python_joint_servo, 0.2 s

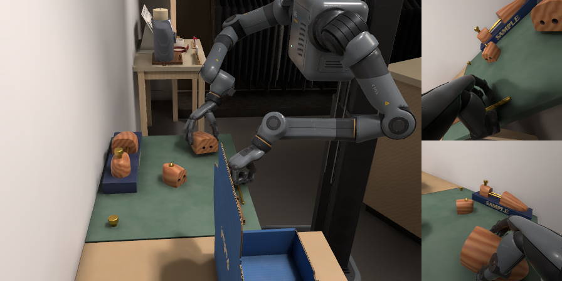R joints 52 47 -78 107 -149 40 -95, 441 53 46, -12 41 -91, 97 26 -1, 78, tips 17 0 124, 28 94 125, 6 95 125, -17 93 121. L joints -40 21 -22 126 -29 -56 46, 335 287 2, 0 15 -99, -95 -30 -5, 9, tips 18 -29 108, 25 -64 109, 6 -44 75, -13 -40 67. Torso joints 713. Base. Camera 475 1337 703, -4 -89 -46, -100 4 2
right.servo_j([0.914, 0.813, -1.368, 1.870, -2.605, 0.696, -1.667])
right.gripper.move(0.078)
right.move_thumb(0.017, 0.000, 0.124)
right.move_index(0.028, 0.094, 0.125)
right.move_middle(0.006, 0.095, 0.125)
right.move_ring(-0.017, 0.093, 0.121)
left.servo_j([-0.696, 0.365, -0.388, 2.204, -0.507, -0.985, 0.809])
left.gripper.move(0.009)
left.move_thumb(0.018, -0.029, 0.108)
left.move_index(0.025, -0.064, 0.109)
left.move_middle(0.006, -0.044, 0.075)
left.move_ring(-0.013, -0.040, 0.067)
torso.move(0.713)
base.move(0.000, 0.000, 0.000)

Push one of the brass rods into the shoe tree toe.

right.servo_j([0.874, 0.802, -1.326, 1.851, -2.665, 0.752, -1.590])
right.gripper.move(0.063)
right.move_thumb(0.017, 0.013, 0.125)
right.move_index(0.028, 0.087, 0.126)
right.move_middle(0.006, 0.091, 0.125)
right.move_ring(-0.017, 0.091, 0.121)
left.servo_j([-0.719, 0.416, -0.299, 2.235, -0.313, -0.937, 0.785])
left.move_index(0.026, -0.064, 0.109)
left.move_ring(-0.013, -0.041, 0.067)
base.move(0.000, 0.000, -0.001)
